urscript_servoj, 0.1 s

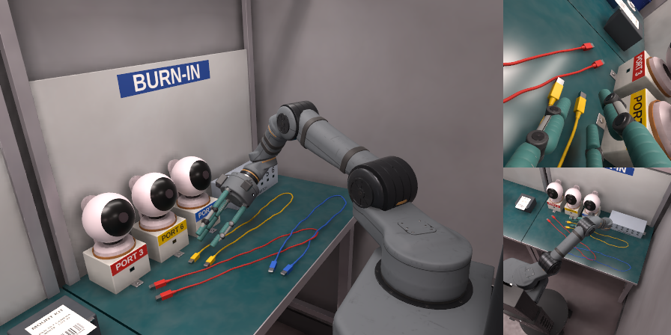R joints 46 -20 67 73 -95 -94 157, 611 -59 52, 11 86 -50, 5 50 87, 44. Torso joints 695. Base. Camera -14 594 593, 54 -76 -36, -83 -56 -5
servoj([0.8054, -0.3519, 1.1638, 1.2679, -1.6598, -1.6414, 2.7343])
rq_move(168)
set_torso([0.695])
set_base([0.000, 0.000, 0.0000])

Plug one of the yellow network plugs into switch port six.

servoj([0.7964, -0.3652, 1.1729, 1.2863, -1.6502, -1.6010, 2.7059])
rq_move(188)
